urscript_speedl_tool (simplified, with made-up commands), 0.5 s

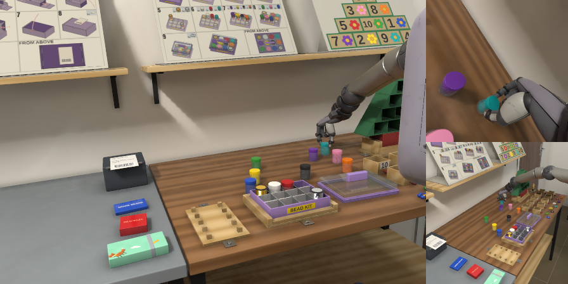R 364 327 1098, 0 100 0, -46 0 89, 15, tips 13 20 104, 13 59 105, 6 37 58, -8 34 52. Base. Camera 367, -2 26 97, 100 7 0

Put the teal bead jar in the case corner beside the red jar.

speedl(in_tool([0.002, -0.002, -0.027, 0.00, 0.00, -0.01]), a=5)
rq_move(255)
set_thumb([0.000, 0.000, 0.000])
set_index([0.000, 0.000, 0.000])
set_middle([0.000, 0.001, -0.005])
set_ring([0.000, 0.001, -0.005])
set_base([0.000, 0.000, 0.000])
